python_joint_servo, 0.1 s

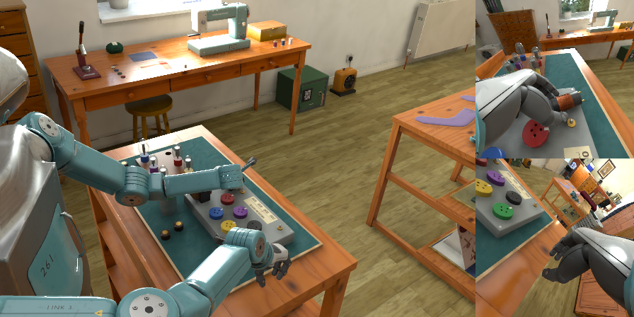R joints 79 2 -92 57 -116 47 -153, 581 60 104, 0 0 -100, 81 58 0, 32, tips 15 23 125, 21 70 126, 4 70 126. L joints 37 18 -11 68 -29 -105 137, 517 483 73, 41 40 -82, 70 -72 0, 41, tips 15 -19 124, 21 -75 126, 4 -75 126. Torso joints 472. Base. Camera 419 -603 915, 9 82 -56, 100 -9 3
right.servo_j([1.380, 0.038, -1.605, 0.990, -2.017, 0.818, -2.664])
right.gripper.move(0.032)
right.move_thumb(0.015, 0.023, 0.125)
right.move_index(0.021, 0.070, 0.126)
right.move_middle(0.004, 0.070, 0.126)
left.servo_j([0.650, 0.313, -0.198, 1.193, -0.504, -1.833, 2.399])
left.gripper.move(0.041)
left.move_thumb(0.015, -0.019, 0.124)
left.move_index(0.021, -0.075, 0.126)
left.move_middle(0.004, -0.075, 0.126)
torso.move(0.472)
base.move(0.000, 0.000, 0.000)

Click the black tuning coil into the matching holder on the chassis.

right.move_index(0.021, 0.071, 0.125)
right.move_middle(0.004, 0.070, 0.125)
left.servo_j([0.649, 0.313, -0.198, 1.195, -0.504, -1.834, 2.398])
left.gripper.move(0.028)
left.move_thumb(0.015, -0.028, 0.124)
left.move_index(0.021, -0.066, 0.126)
left.move_middle(0.004, -0.066, 0.125)
